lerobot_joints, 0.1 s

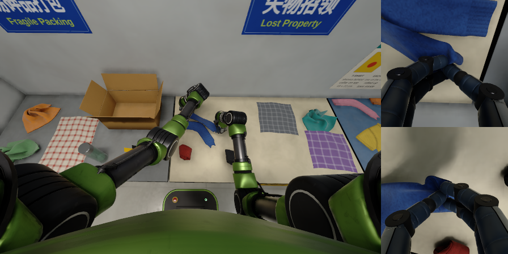R joints -2 -2 102 20 -66 149, 514 -170 895, 0 0 -100, -86 -51 0, 0, tips 0 -6 146, 12 4 148, -12 5 147. L joints -27 36 49 -39 -95 -64, 639 20 896, 12 -1 -99, 7 100 0, 0, tips 0 7 146, 12 -4 146, -12 -4 148. Torso joints 726. Base. Head 0 62. Camera 99 -1 1712, 47 0 -88, 0 -100 0
{"right_j1.pos": -2.3, "right_j2.pos": -1.6, "right_j3.pos": 102.4, "right_j4.pos": 19.8, "right_j5.pos": -65.6, "right_j6.pos": 148.8, "right_grip.pos": 0, "right_thumb_x.pos": 0.0, "right_thumb_y.pos": -6.3, "right_thumb_z.pos": 145.7, "right_index_x.pos": 11.5, "right_index_y.pos": 3.6, "right_index_z.pos": 147.8, "right_middle_x.pos": -11.5, "right_middle_y.pos": 4.5, "right_middle_z.pos": 146.8, "left_j1.pos": -27.2, "left_j2.pos": 36.1, "left_j3.pos": 48.7, "left_j4.pos": -39.2, "left_j5.pos": -95.4, "left_j6.pos": -64.2, "left_grip.pos": 0, "left_thumb_x.pos": 0.0, "left_thumb_y.pos": 7.0, "left_thumb_z.pos": 145.9, "left_index_x.pos": 11.5, "left_index_y.pos": -4.5, "left_index_z.pos": 146.4, "left_middle_x.pos": -11.5, "left_middle_y.pos": -4.5, "left_middle_z.pos": 147.6, "t1.pos": 725.9, "forward.pos": 0.0, "left.pos": 0.0, "turn_left.pos": 0.0, "pan.pos": 0.0, "tilt.pos": 62.1}

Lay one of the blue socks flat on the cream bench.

{"right_j1.pos": -3.9, "right_j2.pos": -3.7, "right_j3.pos": 103.0, "right_j4.pos": 19.1, "right_j5.pos": -63.5, "right_j6.pos": 149.9, "right_grip.pos": 0, "right_thumb_x.pos": 0.0, "right_thumb_y.pos": 6.8, "right_thumb_z.pos": 139.9, "right_index_x.pos": 11.5, "right_index_y.pos": -7.5, "right_index_z.pos": 142.8, "right_middle_x.pos": -11.5, "right_middle_y.pos": -4.2, "right_middle_z.pos": 143.2, "left_j1.pos": -26.9, "left_j2.pos": 32.5, "left_j3.pos": 53.0, "left_j4.pos": -39.3, "left_j5.pos": -95.8, "left_j6.pos": -64.9, "left_grip.pos": 0, "left_thumb_x.pos": 0.0, "left_thumb_y.pos": -5.8, "left_thumb_z.pos": 140.2, "left_index_x.pos": 11.5, "left_index_y.pos": 3.1, "left_index_z.pos": 143.2, "left_middle_x.pos": -11.5, "left_middle_y.pos": 6.5, "left_middle_z.pos": 142.7, "t1.pos": 725.9, "forward.pos": 0.0, "left.pos": 0.2, "turn_left.pos": 0.0, "pan.pos": 0.2, "tilt.pos": 62.1}
